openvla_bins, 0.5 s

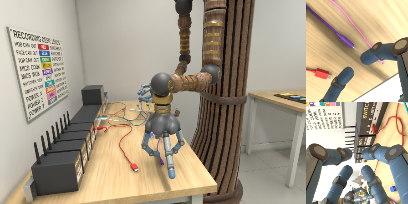R -73 -39 1202, -76 33 -56, 55 78 -30, 31, tips 0 -25 179, 25 0 179, 0 25 179, -25 0 179. L 40 210 713, 3 97 25, 99 -6 13, 24, tips 0 22 163, 143 0 160, 0 -22 163, -143 0 160. Base. Camera 436, -3 -97 -25

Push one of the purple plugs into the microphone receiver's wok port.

128 128 128 128 128 128 40 128 128 128 128 128 128 128 128 128 128 128 128 126 155 149 128 124 127 31 128 128 128 128 128 128 128 128 128 128 128 128 128 128 128
